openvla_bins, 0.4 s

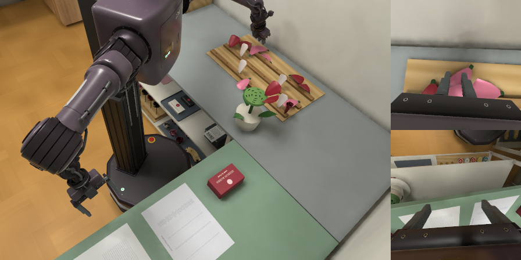R -330 251 1014, 32 67 67, 72 -63 29, 110. L 383 -517 1659, 29 32 90, 58 69 -43, 23. Base. Camera 1822, 8 -58 -81

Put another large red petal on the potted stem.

128 128 128 128 128 128 255 98 114 142 126 109 127 53 128 128 128
